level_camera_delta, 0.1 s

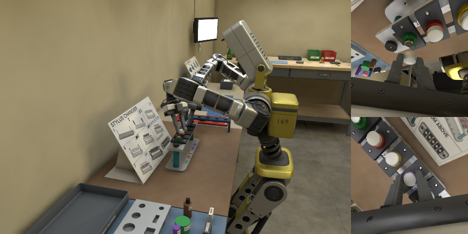R 59 544 1391, -24 94 -24, -70 0 72, 24. L 25 523 1245, 23 88 -41, 87 -1 49, 24. Base. Camera 707, 0 35 94, 100 0 0

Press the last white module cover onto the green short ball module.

R500499500500500500476 L492507502500500501476 B500500500
